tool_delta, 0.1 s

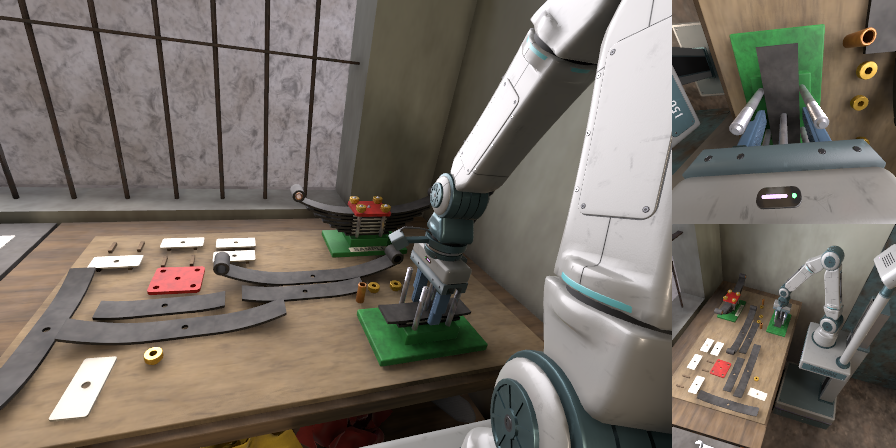R 213 386 475, 0 100 0, -26 0 96, 53. Base. Camera 462, 5 44 90, 99 -11 0

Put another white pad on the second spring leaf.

R500500488500500500500 B500500500
